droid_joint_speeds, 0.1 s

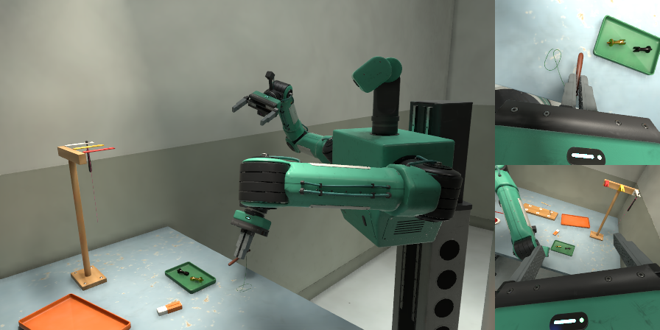R joints 51 85 2 136 -72 61 -3, 407 -274 456, 70 62 -35, 71 -61 36, 110. L joints 99 6 -107 112 -107 98 149, 490 -8 71, 42 33 -85, 67 -74 5, 6. Torso joints 526. Base. Camera 608 962 562, -15 -96 -22, -99 16 -3

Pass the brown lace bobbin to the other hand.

[0.06, -0.27, -0.30, 0.05, -0.02, 0.10, -0.29, 0.00, 0.05, 0.31, 0.50, 0.06, 0.33, -0.25, -0.08, 1.00, 0.009, 0.000, 0.000, 0.00]
